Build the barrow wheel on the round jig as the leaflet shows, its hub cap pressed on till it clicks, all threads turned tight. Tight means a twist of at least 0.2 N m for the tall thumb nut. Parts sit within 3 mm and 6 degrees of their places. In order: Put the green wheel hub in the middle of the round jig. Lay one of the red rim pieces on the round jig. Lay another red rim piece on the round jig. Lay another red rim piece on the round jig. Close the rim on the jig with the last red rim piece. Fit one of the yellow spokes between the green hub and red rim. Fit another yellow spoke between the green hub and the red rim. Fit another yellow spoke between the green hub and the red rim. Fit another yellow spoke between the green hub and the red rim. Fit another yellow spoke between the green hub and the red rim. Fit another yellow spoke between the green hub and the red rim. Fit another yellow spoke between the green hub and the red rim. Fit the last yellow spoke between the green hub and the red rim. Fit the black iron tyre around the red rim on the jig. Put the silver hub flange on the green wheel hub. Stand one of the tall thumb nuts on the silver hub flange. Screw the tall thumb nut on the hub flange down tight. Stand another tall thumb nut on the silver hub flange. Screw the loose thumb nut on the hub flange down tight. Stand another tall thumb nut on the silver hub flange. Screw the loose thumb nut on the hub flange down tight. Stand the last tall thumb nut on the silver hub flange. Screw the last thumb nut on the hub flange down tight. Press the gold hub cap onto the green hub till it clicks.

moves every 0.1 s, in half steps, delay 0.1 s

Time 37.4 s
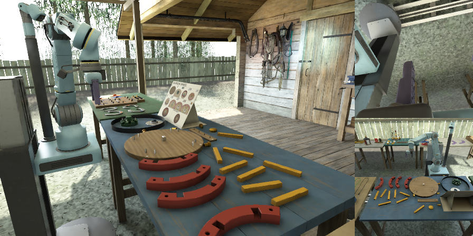C515 R426535436500600501545500411072e374465496

hold
R499502509500496500500
R499508524500490500483
R498514550500480500500
R496522579500470500500
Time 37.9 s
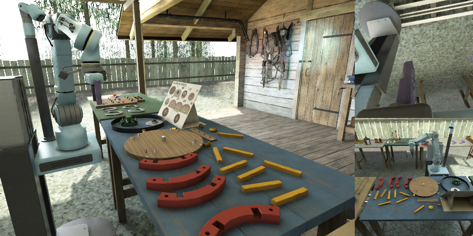C515 R426536440500600501550501413069e373465497

R495528598500464500500
R496530607500458500500
R495530609500456500500
R494532607500458500500
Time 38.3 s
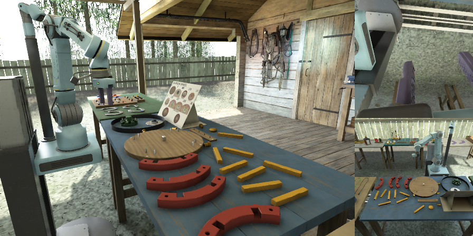C515 R425543465500600500576500435055e365462511

R494532607500460500500
R494530607500458500500
R495530609502458499500
R495532609502458499500
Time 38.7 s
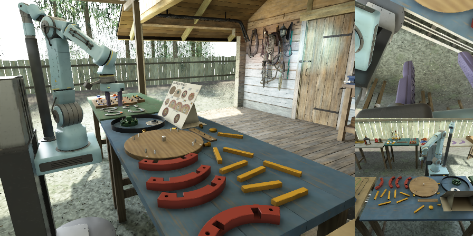C515 R423550489500600500593500463055e357463519

R497532608500458500500
R494530607500458500500e486502518
R494530607502458499500e492502514
R497532608502458499500e501500504
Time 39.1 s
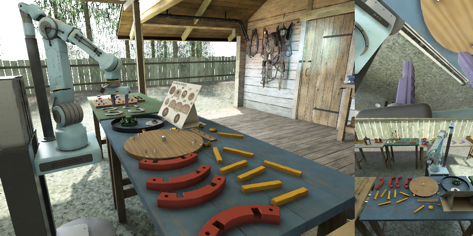C515 R422557510500600500600500490055e354463522

R498532610500458500500
R497530608500458500500
R495530609503458501500
R496532611503458501500
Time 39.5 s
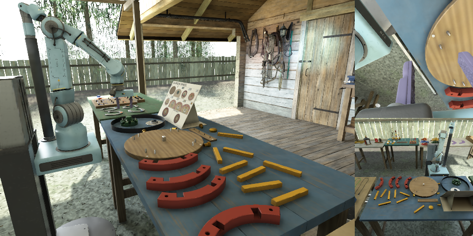C515 R420564534500600499597500523055e356463522

R498532610502458499500
R498530610502458499500
R499532612502458499500
R499532612502458499500
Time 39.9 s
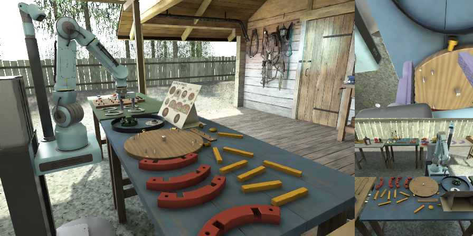C515 R419571561500600499582500557055e377464519

R499532612502458499500
R498530610502460499500
R498532610500460500500
R497530602500462500500
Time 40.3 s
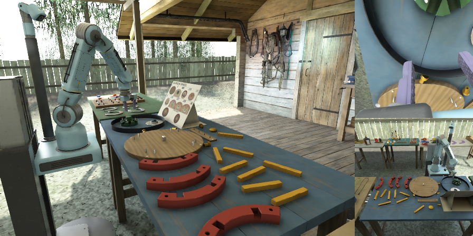C515 R417578585500600499560500580055e399471528

R498524584502468499500
R498516556502478499500
R501508530500488500500
hold
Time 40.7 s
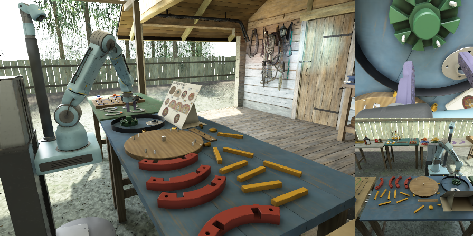C515 R417582598500600500545500589055e408477537

R501500502
hold
hold
R498504501
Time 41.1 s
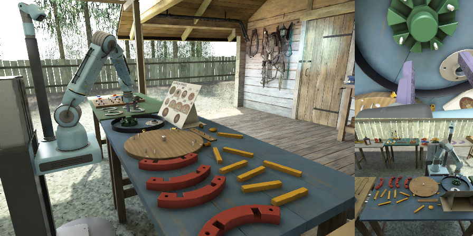C515 R417582598500600500545500589055e408477537

R493512503
R483522507
R472532511500502500500
R474536510
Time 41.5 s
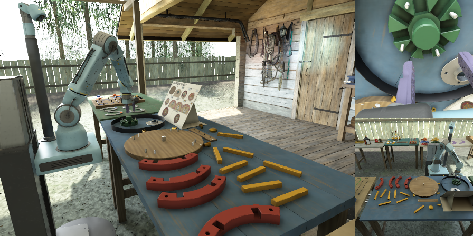C515 R413587600500600500546500589055e408479541

R480536510
R491534505
R497534503
R501530504
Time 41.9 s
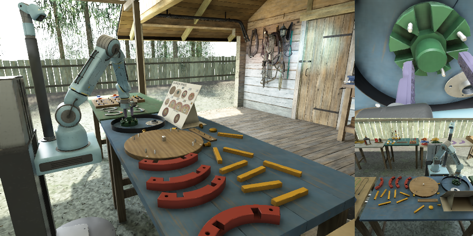C515 R411595601500600500546500589055e411482547

R501522504501500502460
R501512502500500500460
R502504499500500500460
R500500500502500499460
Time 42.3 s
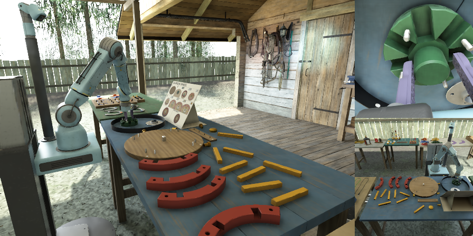C515 R411598601500600499546501589043e412484549

R499500498500500500460
R500500500500500500500
hold
R500488500
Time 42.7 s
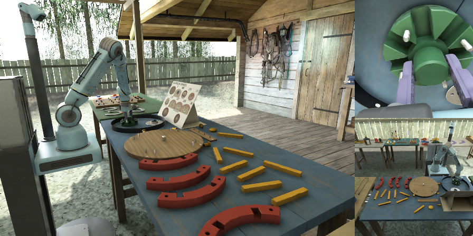C515 R411598601499600500546500589040e412484549

R500472500
R505452492502504499500
R516434475502508499500
R534440448500514500500
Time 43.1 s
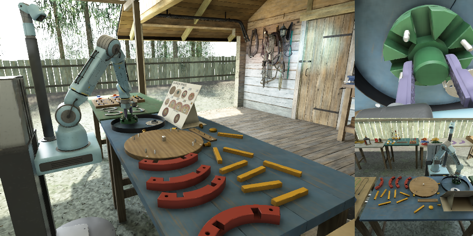C515 R412589599499600500548501588039e409479542

R550462425500524500500
R561480410500530500500e490480429
R564486404502530499500
R565488402502530499500
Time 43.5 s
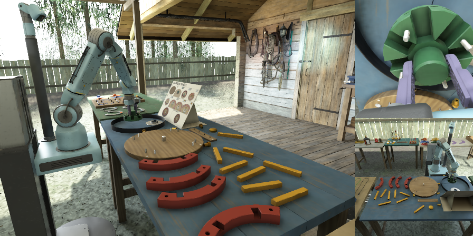C515 R425584580499600500565501576039e406474526

R564488404499530498500
R564488404499530498500
R565488402500530500500
R567488401500530500500
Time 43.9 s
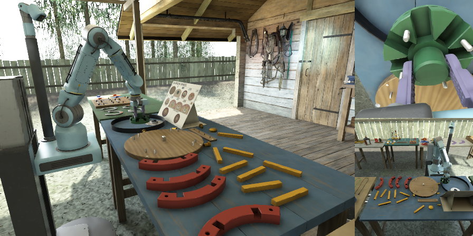C515 R437582562499600500579501561039e404472518

R564488404500530500500
R562488405499530498500
R565488402501530497500
R566488404500530500500
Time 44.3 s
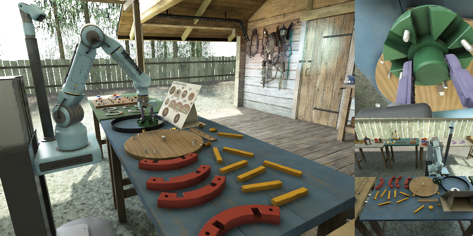C515 R454580538499600501592501539039e404473506

R566488404500530500500
R564490404499530498500
R564488404499530498500
R555498416499526498500
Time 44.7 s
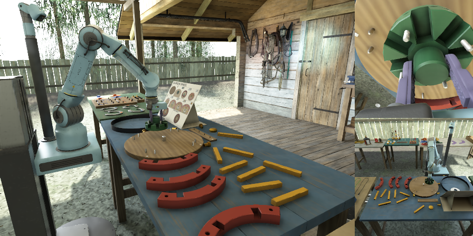C515 R468579517499600500599501516039e408476497

R541512439499518498500
R524518463500512500500
R510518487
R502512499e509508490
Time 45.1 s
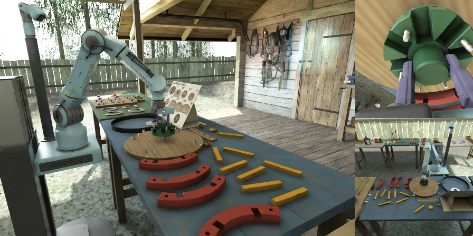C515 R474582507498600501600502506039e412479494

hold
R500496500501500497500
hold
hold
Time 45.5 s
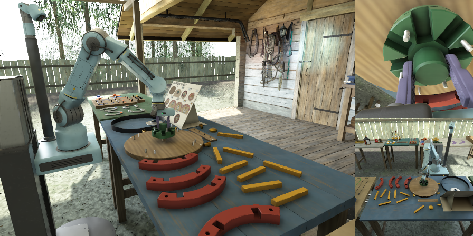C515 R475584507499600501600501506039e414481492

R501498502499500498500
R502502499
R502504499499500498500
R502506499
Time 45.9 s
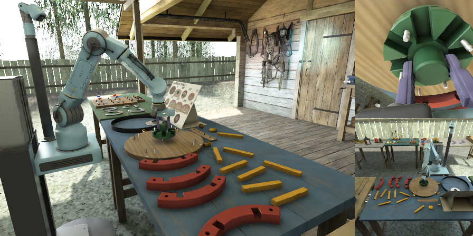C515 R475585507500600501600500506039e414481492

R500506500
R500506500499498498500
R498506501
R498508501
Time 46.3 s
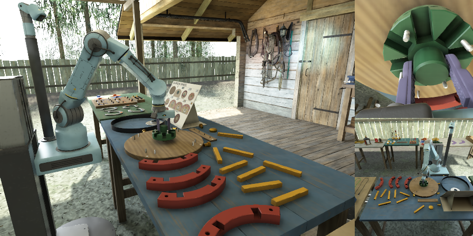C515 R475587507500600500600500507039e415482492

R500510500
R500508500
R500506500
R500506500
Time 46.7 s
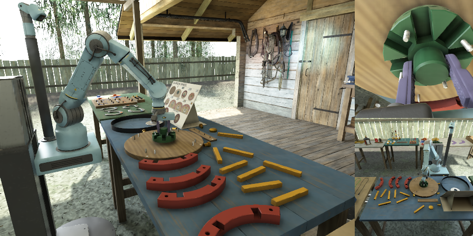C515 R475590507500600500600500507039e417483492

R500506500
R500506500
R500506500
R500504500
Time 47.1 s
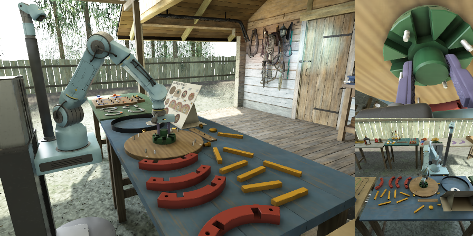C515 R475592507500600500600500506040e419484492

R500502500
hold
hold
R500496500
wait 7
R500500500500500500510
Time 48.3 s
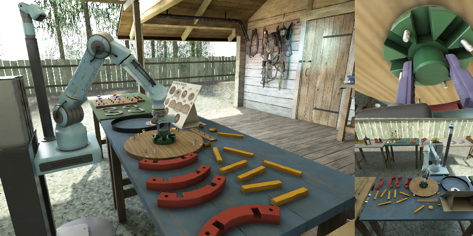C515 R475593507500600500600500507039e419484492

hold
hold
hold
hold
R498490501
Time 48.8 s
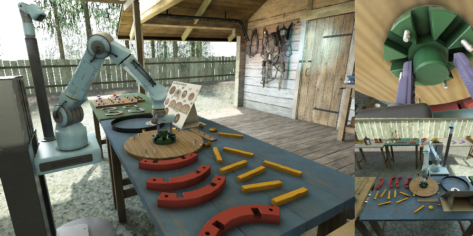C515 R475592507500600500600500507050e419484492

R496476500
R497454493500506500500
R502434484500512500503
R506442461500528500500
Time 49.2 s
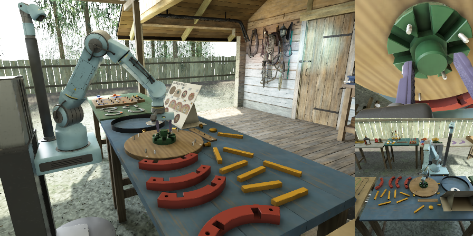C515 R475585506500600500600500504050e413480492

R509470430500548500500
R514498404501562502500
R516512393501572502500
R517518388500576500500
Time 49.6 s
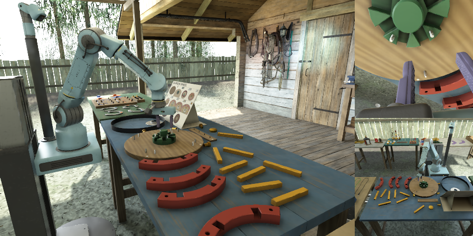C515 R477579493500600500596500472053e411480489

R516518387500578500500
R517518388500576500500
R519518388500576500500
R514522398500568500500
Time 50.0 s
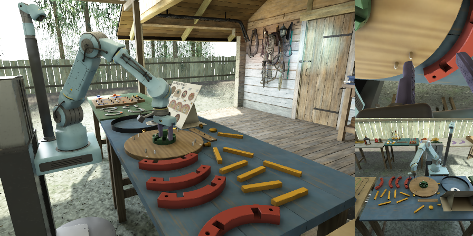C515 R481584465499600501558501419053e417487480

R509528419500554500500
R508528448498536501500
R506524476498518501500
R502514495
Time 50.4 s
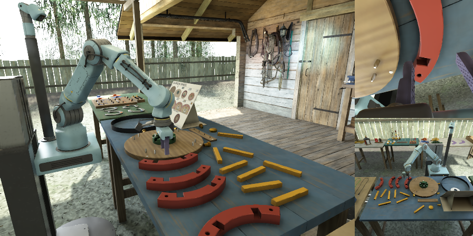C515 R484590450499600501526501403053e422493475

hold
hold
R500500500
hold
R507506502
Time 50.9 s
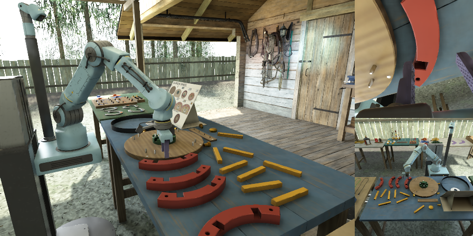C515 R484591449499600501525501403053e422493475

R514516503
R521528505
R527536504
R522542502
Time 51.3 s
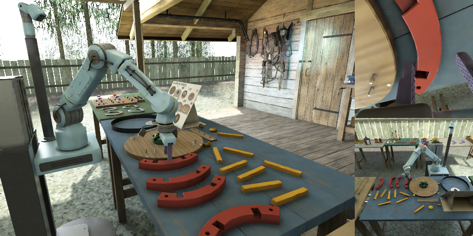C515 R487595450499600501525501403053e425496475

R510542498
R503534497
R501528497
R502516499
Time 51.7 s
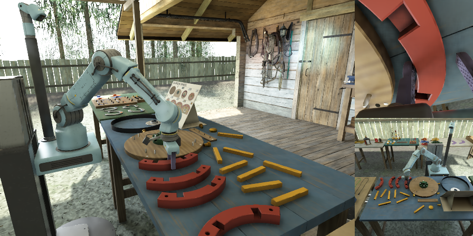C515 R490604450499600501525501403053e430503473

hold
R500500500
R498500501500500500460
R498500501500500500460
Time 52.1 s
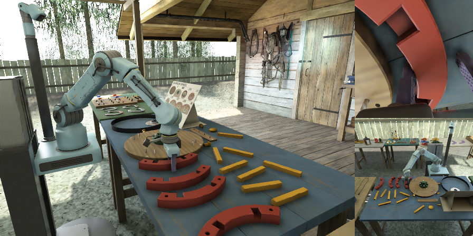C515 R490605450499600501525501403053e430503473

R500500500500502500460
R502500499500502500460
R500500500500500500490
R500500500500498500490
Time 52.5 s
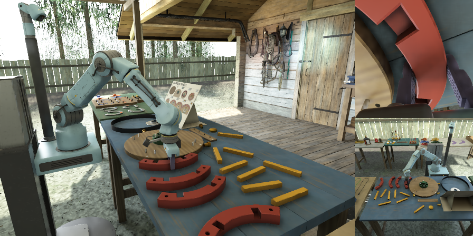C515 R490605450499600501524501403037e430503473

R500496500500500500490
R500482500
R500464500
R502438506500498500500e476472505
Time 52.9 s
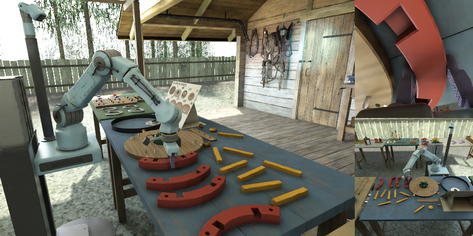C515 R489601450499600501524501403037e429501474

R505426518500496500500e475466512
R509434539500490500500e483466528
R515454565500486500500
R521476586500482500500
